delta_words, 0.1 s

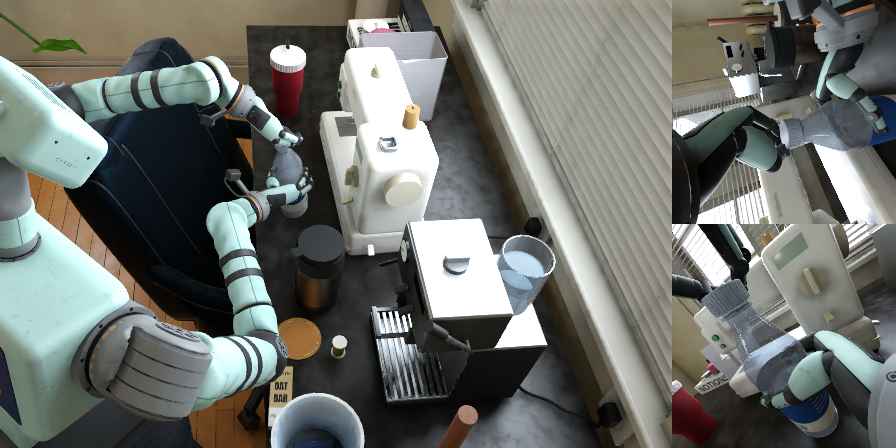R -20 962 945, 10 18 98, 99 0 -10, 53, tips 10 6 105, 18 72 108, 5 72 105. L -19 858 942, 62 64 46, -60 1 80, 0, tips 12 -44 96, 16 -47 101, 4 -48 101. Camera 1082, 6 77 64, 100 -8 0

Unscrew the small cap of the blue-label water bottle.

R right 4 down 4 away 3 tipaway 0 close 14t505537494i498484500m499490498 L left 1 down 2 near 1 tipnear 1 ccw 9 tipleft 1t507477484i500522489m500509497
